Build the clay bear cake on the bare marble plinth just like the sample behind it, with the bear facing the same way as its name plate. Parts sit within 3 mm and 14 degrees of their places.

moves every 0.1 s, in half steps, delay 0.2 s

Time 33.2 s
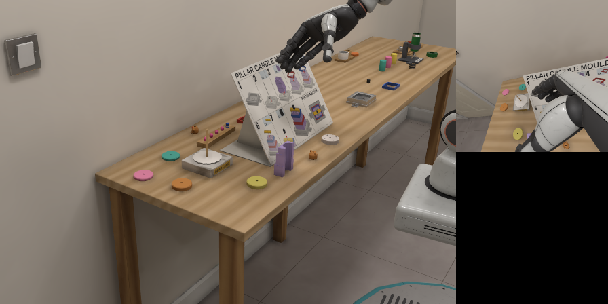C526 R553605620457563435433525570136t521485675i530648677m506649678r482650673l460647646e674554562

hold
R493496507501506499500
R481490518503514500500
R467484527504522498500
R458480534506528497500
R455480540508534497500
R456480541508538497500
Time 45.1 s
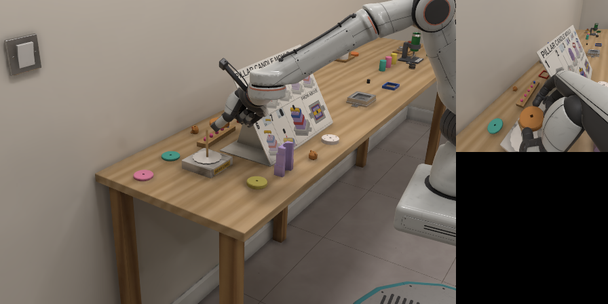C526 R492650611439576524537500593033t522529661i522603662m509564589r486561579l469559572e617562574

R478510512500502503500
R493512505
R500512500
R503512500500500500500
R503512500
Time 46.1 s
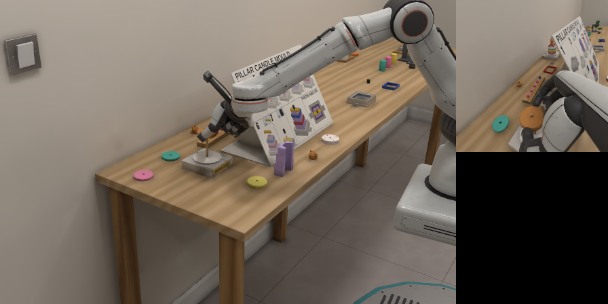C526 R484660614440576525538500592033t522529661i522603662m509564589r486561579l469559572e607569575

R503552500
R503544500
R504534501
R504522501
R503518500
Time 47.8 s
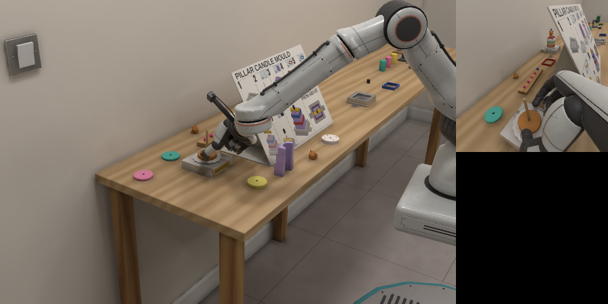C526 R487670613439576525538500592036t521528665i522606666m509564589r486561579l469559572e604571574

R514434491498480496500m500500509r500500506l501498506
R490454499500472494500m500500506r500500505l500501504
R472474504500468494500r500500503l501500502
R462484506498466493500m500500502r500500503l501500502
R458486507498464493500r500499502
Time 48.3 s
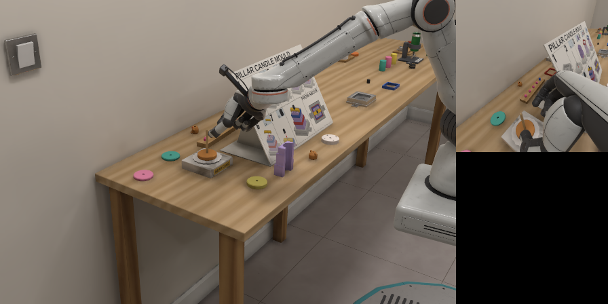C526 R491653610438577516525499597037t521526666i521607667m509562603r486559590l469556581e618562575

R455492510498464493500r500499502l500499502
R452496513500466494500
R448500518501466496500
R446504518501464496500
R441510519500464494500
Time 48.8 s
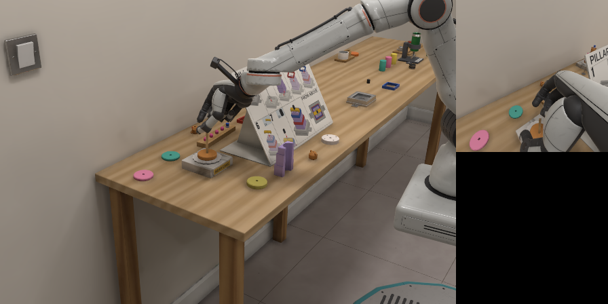C526 R479651611442582496493499600037t521526666i521607667m509562605r486557593l469555584e617562580

R440514515501466496500
R444520508501466499500
R443528500501464499500
R446536491503466497500
R448544482504466496500
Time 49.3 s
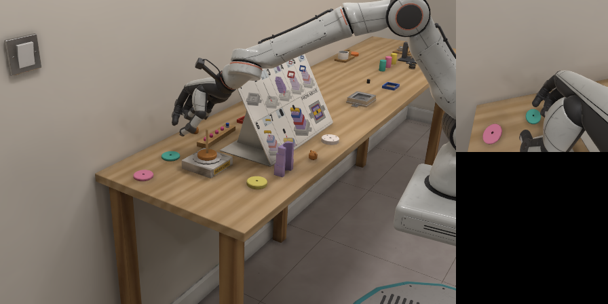C526 R463655613452585480461500592037t521526666i521607667m509562605r486557593l469555585e608568586

R454548476503468497500
R459550473501472499500
R469544474501476499500
R478532477501482499500
R490516488500490500500
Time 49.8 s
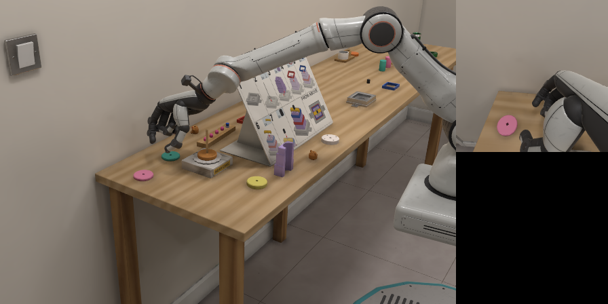C526 R450668607464588469434500575037t521526666i521607667m509562605r486557593l469555585e595580590

hold
hold
hold
hold
hold
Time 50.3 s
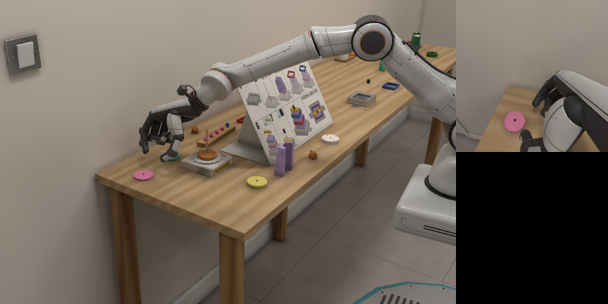C526 R447672604468589466428500569037t521526666i521607667m509562605r486557594l469555585e591584591

R503500500
hold
R503500500
hold
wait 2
R493510490
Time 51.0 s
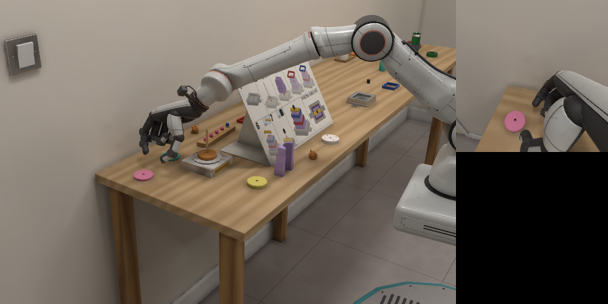C526 R447673604468589466428500569037t521526666i521607667m509562605r486557594l469555585e591584591

R481524482
R474534476
R475534477
R481530480
R487524485
